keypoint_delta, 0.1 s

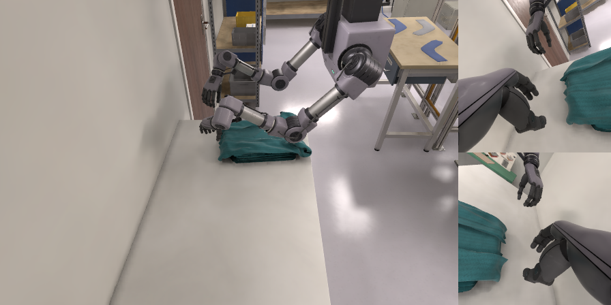R -128 868 1347, -7 99 -15, -42 -17 -89, 45, tips 15 18 124, 23 77 125, 5 77 125, -13 77 122, -35 78 110. L -121 867 1082, -8 99 14, 47 16 -87, 44, tips 15 -17 124, 23 -77 125, 5 -77 125, -13 -77 122, -35 -78 110. Base. Camera 1868, -4 67 74, 100 6 0

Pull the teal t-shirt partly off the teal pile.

R509503495497498497507502509t500503500i500496500m500495500r500497500l501497500 L510503506497498503508502492t500497500i500504500m500505500r500503500l501503500
